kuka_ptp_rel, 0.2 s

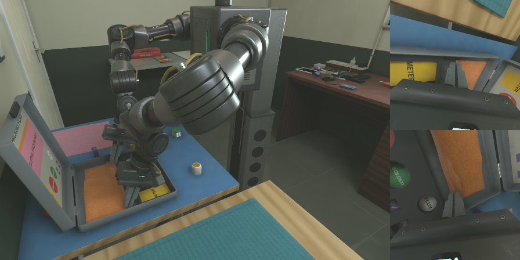R joints 86 -15 -118 81 -46 -23 -96, 509 157 825, 37 31 -88, 91 10 41, 2. L joints 87 56 -122 122 -53 -43 69, 461 376 821, 41 10 -91, 89 19 42, 3. Torso joints 740. Base. Camera 399 891 1329, -23 -84 -49, -96 26 0

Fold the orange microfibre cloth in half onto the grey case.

R: PTP_REL {A1 0.00, A2 -0.01, A3 0.00, A4 0.07, A5 -0.03, A6 -0.07, A7 0.06}
R: GRIP(0.0)
L: PTP_REL {A1 0.02, A2 0.04, A3 -0.01, A4 0.08, A5 -0.02, A6 -0.04, A7 0.02}
L: GRIP(4.5)
